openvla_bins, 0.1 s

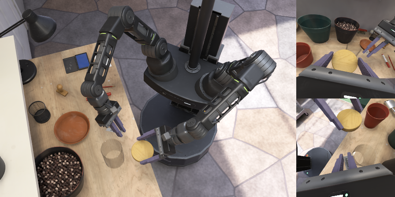R -120 148 1275, 37 70 61, -47 71 -53, 17. L -25 214 1194, -78 40 48, -14 -86 48, 92. Camera 1365, 1 -49 -87

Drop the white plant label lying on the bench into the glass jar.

126 130 116 125 141 133 32 128 128 128 128 128 128 191
